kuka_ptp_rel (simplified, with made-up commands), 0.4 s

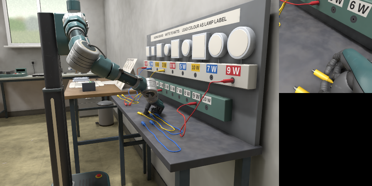R joints 7 63 -37 90 111 -40 -37, 411 -251 780, -23 40 -89, 86 51 2, 6, tips 17 30 106, 19 59 108, 6 44 74, -10 40 63, -22 39 59. Torso joints 752. Base. Camera 124 -1269 1085, 22 96 -18, 97 -23 -3

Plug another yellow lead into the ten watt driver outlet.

PTP_REL {A1 -0.43, A2 0.24, A3 0.26, A4 0.11, A5 0.36, A6 0.05, A7 -0.36}
GRIP(3.6)
SET_index({index_x 0.1, index_y -6.0, index_z -0.8})
